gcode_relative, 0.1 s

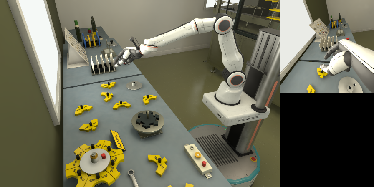R 773 -303 168, 74 0 -67, 0 -100 0, 11, tips 31 42 177, 30 92 178, 8 57 91, -14 53 83, -27 43 90. Camera 894 895 700, -19 -82 -55, -97 24 -3

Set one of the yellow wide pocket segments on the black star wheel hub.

G91 G1 X-0.1 Y0.3 Z-9.6 A0.0 B0.0 C0.0 S10.8
M100 (little) -0.4 1.1 -1.6
